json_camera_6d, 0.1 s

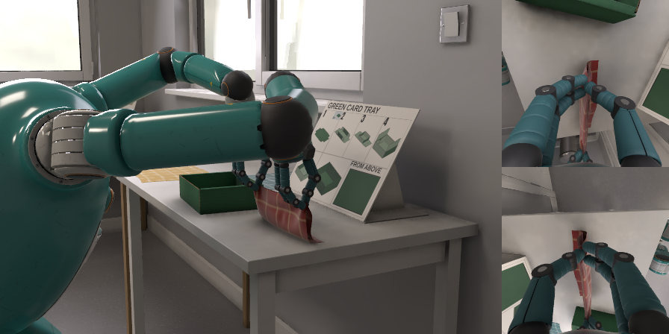R 102 70 1204, 17 95 25, -88 26 -40, 0, tips 0 -10 145, 12 4 146, -12 4 147. L 10 38 1391, 18 95 25, 88 -27 39, 0, tips 0 6 146, 12 -5 146, -12 -6 147. Base. Camera 365, -1 -99 -17
{"right": {"position": [0.102, 0.070, 1.204], "rotation": [0.441, 0.152, -0.885, -0.882, 0.258, -0.395], "gripper": 0.000, "thumb": [0.000, -0.010, 0.145], "index": [0.012, 0.004, 0.146], "middle": [-0.012, 0.004, 0.147]}, "left": {"position": [0.010, 0.038, 1.391], "rotation": [-0.435, -0.149, 0.888, 0.883, -0.265, 0.388], "gripper": 0.000, "thumb": [0.000, 0.006, 0.146], "index": [0.012, -0.005, 0.146], "middle": [-0.012, -0.006, 0.147]}, "base": [0.000, 0.000, 0.000]}

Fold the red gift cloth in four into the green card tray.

{"right": {"position": [0.090, 0.082, 1.200], "rotation": [0.441, 0.156, -0.884, -0.872, 0.305, -0.382], "gripper": 0.000, "thumb": [0.000, 0.006, 0.137], "index": [0.012, -0.007, 0.141], "middle": [-0.012, -0.009, 0.140]}, "left": {"position": [-0.001, 0.050, 1.387], "rotation": [-0.435, -0.149, 0.888, 0.871, -0.320, 0.373], "gripper": 0.000, "thumb": [0.000, -0.011, 0.137], "index": [0.012, 0.007, 0.140], "middle": [-0.012, 0.008, 0.141]}, "base": [0.000, 0.000, 0.000]}
